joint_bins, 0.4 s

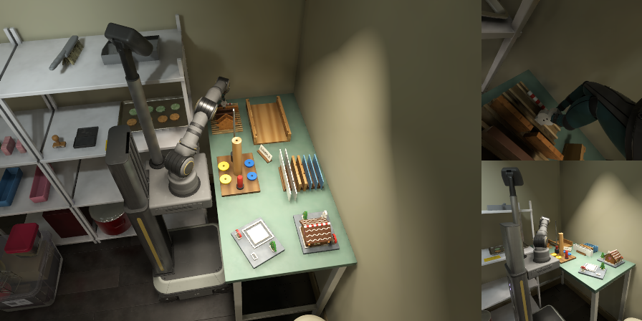R joints -47 53 26 64 -11 31 -26, 321 563 951, 10 1 -99, 3 100 1, 0, tips 12 30 104, 14 46 106, 6 37 56. Torso joints 572. Base. Camera 176 -985 2243, 10 64 -77, 99 -17 -1

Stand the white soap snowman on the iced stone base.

133 74 105 159 132 142 179 0 128 128 128 128 128 128 128 128 128 128 128 128 128
